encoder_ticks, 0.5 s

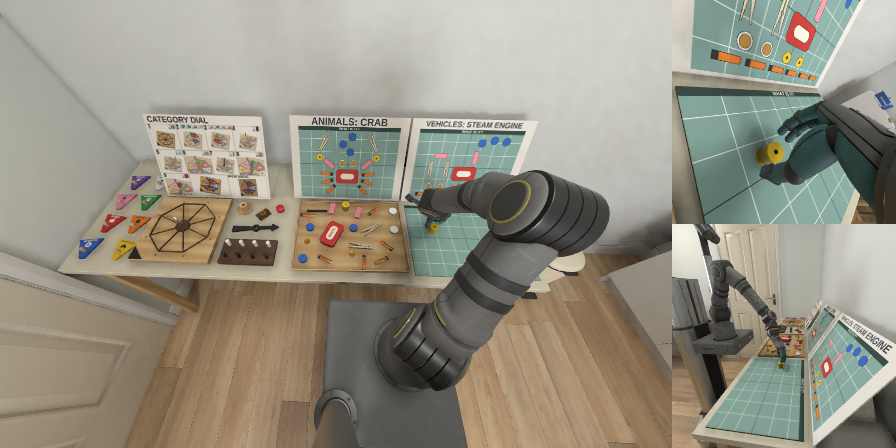R joints 40 28 29 121 -88 36 118, 460 -158 57, 0 0 -100, 53 -85 0, 43, tips 12 11 104, 18 68 106, 3 68 105. Torso joints 481. Base. Camera 11 161 701, 56 2 -83, 4 -100 0
2503,2368,2383,3430,1044,2462,3390,43,12,11,104,18,68,106,3,68,105,481,0,0,2048

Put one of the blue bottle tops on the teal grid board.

2390,2306,2498,3472,1154,2562,3407,45,13,10,104,18,68,106,4,68,105,480,0,0,2048
